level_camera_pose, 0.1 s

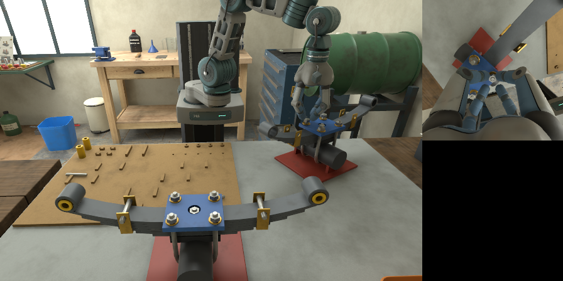R 295 305 753, 0 100 0, -46 0 89, 25, tips 0 -22 158, 21 0 157, 0 22 157, -22 0 158. Base. Camera 487, -1 46 89, 100 2 0
R574576438500600500454500589025t500500500i500500500m500500500r500500500 B500500500

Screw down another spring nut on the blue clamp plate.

R574579438501600501448500586025r500500499
